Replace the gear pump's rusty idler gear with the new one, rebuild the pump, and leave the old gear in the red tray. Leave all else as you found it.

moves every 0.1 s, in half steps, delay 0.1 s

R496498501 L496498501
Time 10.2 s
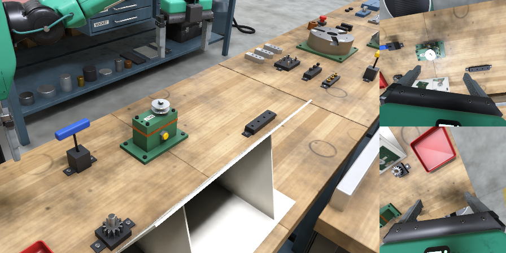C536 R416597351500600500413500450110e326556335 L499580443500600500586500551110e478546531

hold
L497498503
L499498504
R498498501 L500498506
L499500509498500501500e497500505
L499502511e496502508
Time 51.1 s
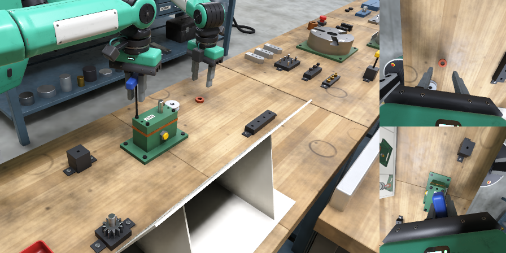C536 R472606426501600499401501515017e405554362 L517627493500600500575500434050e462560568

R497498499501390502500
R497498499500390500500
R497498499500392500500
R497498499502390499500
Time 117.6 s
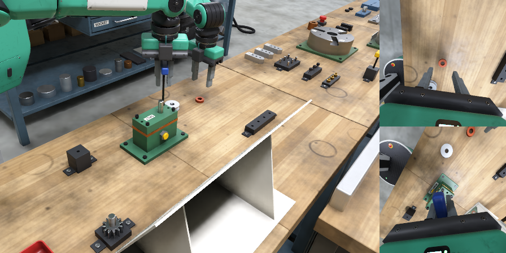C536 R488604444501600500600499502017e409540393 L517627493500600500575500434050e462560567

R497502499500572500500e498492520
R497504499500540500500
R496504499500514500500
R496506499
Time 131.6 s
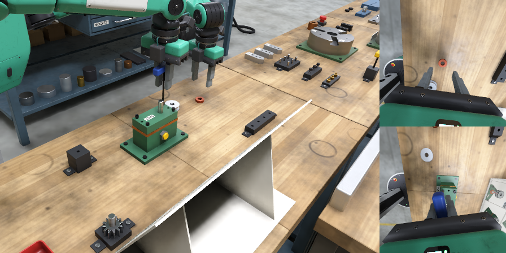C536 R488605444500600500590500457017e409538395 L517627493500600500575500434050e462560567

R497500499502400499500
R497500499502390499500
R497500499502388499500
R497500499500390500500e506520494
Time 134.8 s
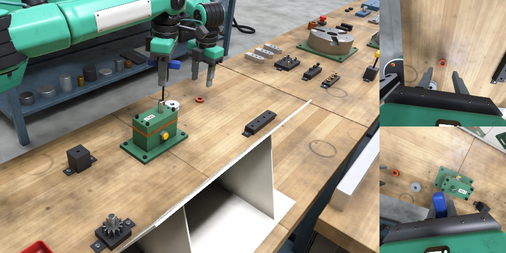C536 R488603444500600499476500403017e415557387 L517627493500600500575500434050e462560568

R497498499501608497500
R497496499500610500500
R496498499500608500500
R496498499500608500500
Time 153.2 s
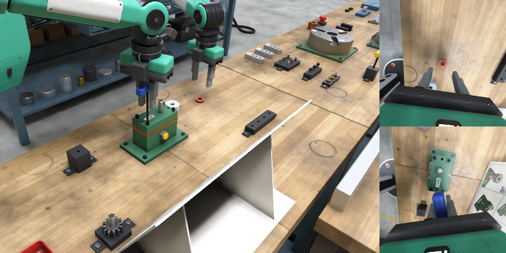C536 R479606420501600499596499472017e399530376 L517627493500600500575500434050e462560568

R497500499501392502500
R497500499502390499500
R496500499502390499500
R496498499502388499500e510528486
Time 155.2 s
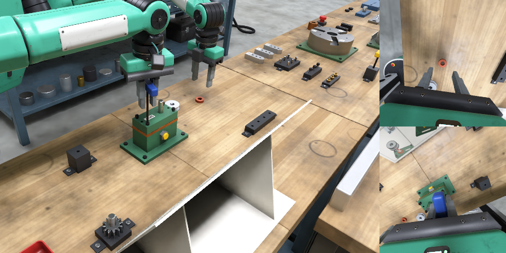C536 R480606420501600500418500443017e405555363 L517627493500600500575500434050e462560568

R496498499501390502500
R496498499501392502500
R496498499500410500500
R496498499500430500500
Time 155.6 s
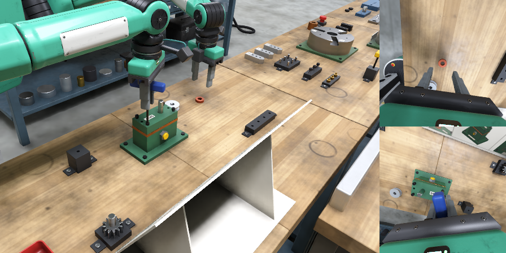C536 R479606419501600500483500401017e406558362 L517627493500600500575500434050e462560568

R496490501500460500500
R496484501501490502500
R496482501500526500500e501488508
R497490499500554500500e497488505
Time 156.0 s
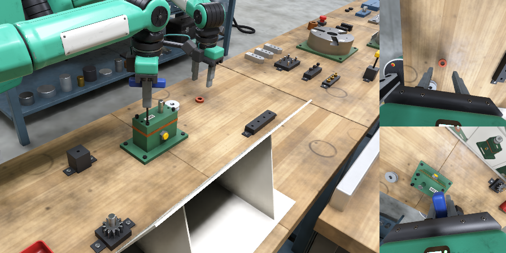C536 R479604420500600500504500400017e407559362 L517627493500600500575500434050e462560568

R497496499502582499500e499488504
R497498499502600499500
R497498499500606500500
R497498499500608500500
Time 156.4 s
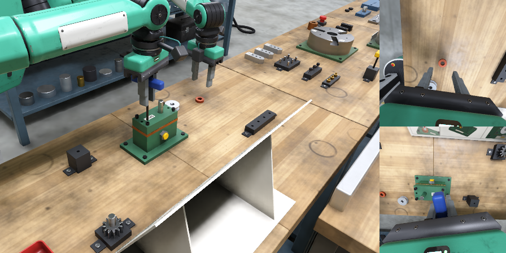C536 R479603420501600500444501417017e406556363 L517627493500600500575500434050e462560568

R497498499500610500500
R497496499500610500500
R497498499500608500500e499482511
R497498499502608499500
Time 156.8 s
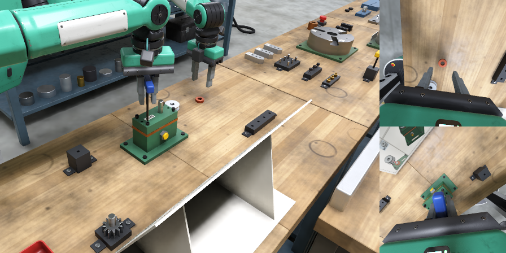C536 R480603420500600500401500483017e405553364 L517627493500600500575500434050e462560568

R497498499500610500500
R496496499500610500500
R496498499500610500500
R496498499500610500500
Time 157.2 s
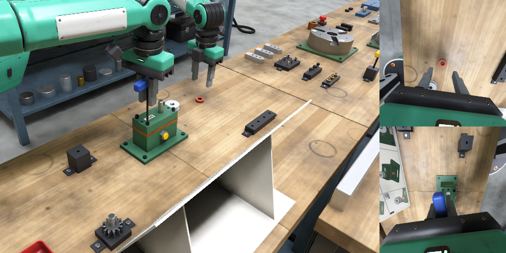C536 R479603420500600500420500560017e404549365 L517627493500600500575500434050e462560568

R497498499500608500500e496476514
R497496499500610500500
R497496499500610500500
R497498499500610500500
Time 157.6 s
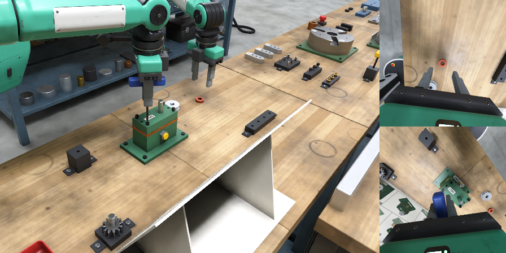C536 R479603420500600500488500599017e403544366 L517627493500600500575500434050e462560568

R497498497500610500500
R496498499500610500500
R496498499500610500500
R496496499500610500500e497474524
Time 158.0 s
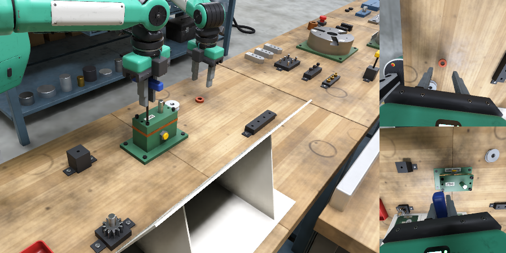C536 R479604419501600500564499577017e401539369 L517627493500600500575500434050e462560568

R496498499500608500500
R497498499500610500500
R497498499500610500500
R497498499500608500500
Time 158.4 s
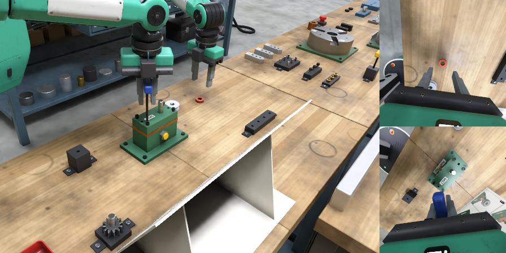C536 R479604419501600500600499507017e400533373 L517627493500600500575500434050e462560568

R496500499500590500500
R496502499500570500500
R497504499500540500500
R497506499
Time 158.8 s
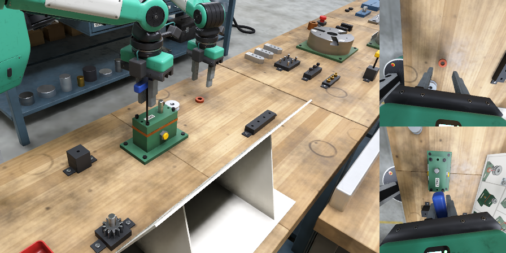C536 R479604419501600500586499449017e398529377 L517627493500600500575500434050e462560568

R498506501500502500500
R496506499
hold
R496500499
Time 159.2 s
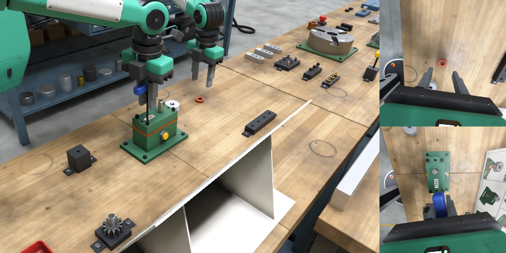C536 R479606420501600500585499447017e399529377 L517627493500600500575500434050e462560568

hold
hold
R496500499501474502500
R496500499501444502500
R496500499500416500500
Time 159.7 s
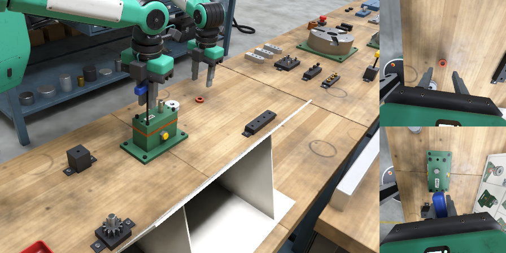C536 R479606420501600500591499458017e399529377 L517627493500600500575500434050e462560568

R496500499500398500500
R497500499500390500500e511530482
R497500499503390501500
R497500499503390501500
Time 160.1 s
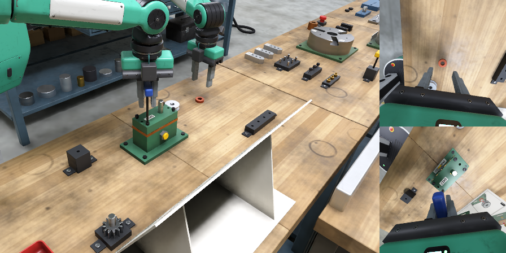C536 R479606420501600499596499529017e400534373 L517627493500600500575500434050e462560568

R496500499500388500500
R496500499500390500500
R496500499502390499500
R497498499502390499500
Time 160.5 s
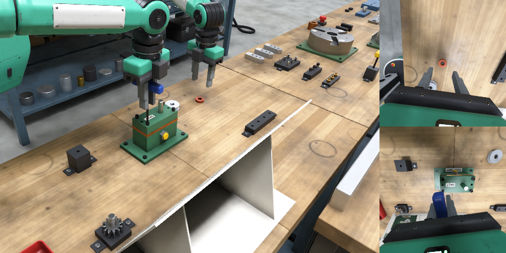C536 R480606420501600499545500589017e402540369 L517627493500600500575500434050e462560568

R497498499500388500500e510528493
R497498499500390500500
R496498499500390500500
R496498499502390499500
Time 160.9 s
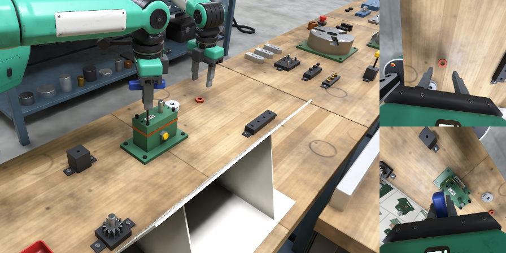C536 R480606420501600500466501594017e403545366 L517627493500600500575500434050e462560568

R496498499500390500500e508522498
R496498501500390500500
R496498501500390500500
R496498499501390502500
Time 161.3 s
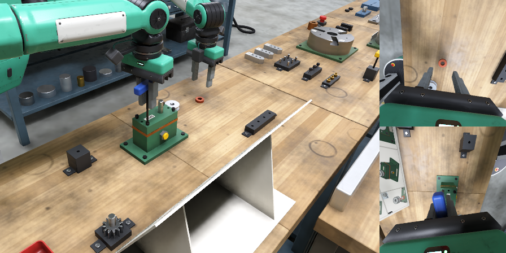C536 R480606420501600500408501540017e404550364 L517627493500600500575500434050e462560568

R497498499501390502500
R496498499500390500500
R496498499500390500500e506516500
R496498499500390500500
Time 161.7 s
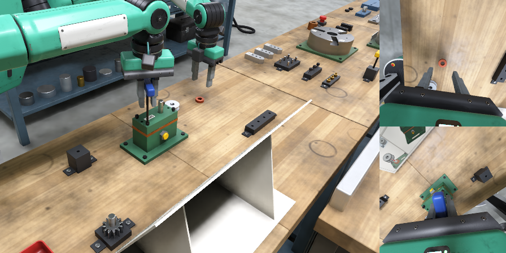C536 R479606420501600500408501461017e405554363 L517627493500600500575500434050e462560568

R496498499501390502500
R496498499500392500500
R496498499500394500500
R496498499500410500500
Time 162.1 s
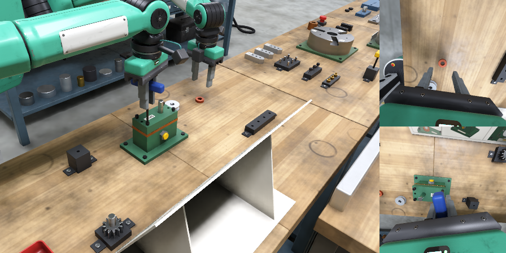C536 R479606420501600500465500406017e406557362 L517627493500600500575500434050e462560568

R496498501501430502500
R496490501501460502500
R496484501500490500500
R496482499502524499500
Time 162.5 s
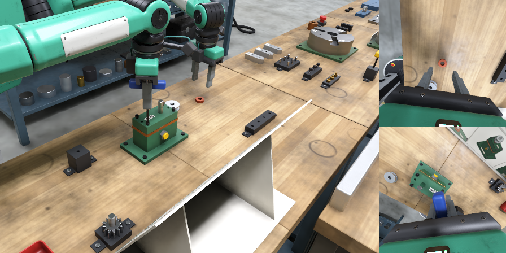C536 R479605420500600500507500400017e407559362 L517627492500600500575500434050e462560568

R497490499502554499500e497486505
R497496499500582500500
R497498499500600500500
R497498499500608500500
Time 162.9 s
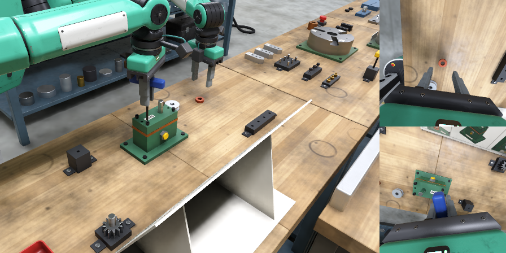C536 R479603420500600500462500408017e406556363 L517627493500600500575500434050e462560568

R497498499500608500500
R497498499500610500500
R497496499502610499500
R497496499502610499500
